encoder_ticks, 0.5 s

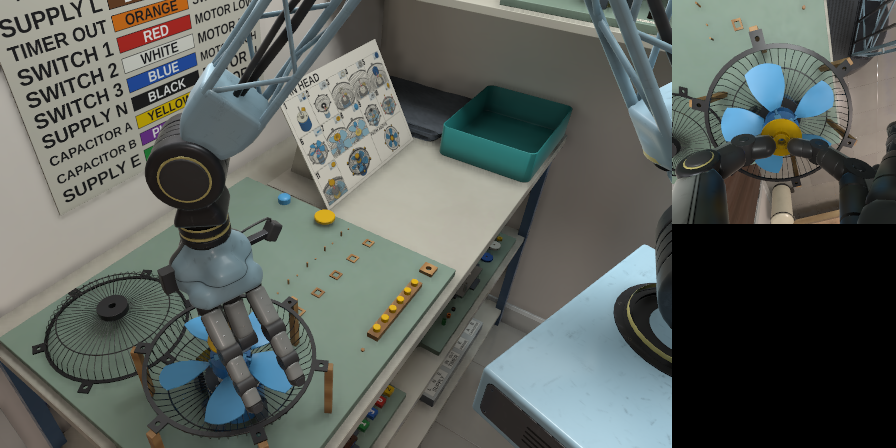R joints -28 29 20 116 -13 39 -124, 459 405 185, -5 -1 -100, -100 0 5, 13, tips 0 -22 158, 30 126 155, 0 14 160, -30 126 156. Torso joints 596. Base. Camera -1 584 763, 61 -49 -63, -61 -79 2
1731,2381,2280,3366,1904,2496,640,13,0,-22,158,30,126,155,0,14,160,-30,126,156,596,0,0,2048

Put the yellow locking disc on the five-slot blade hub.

1732,2386,2280,3370,1903,2485,640,0,0,-19,157,30,126,155,0,10,158,-30,126,156,596,0,0,2048
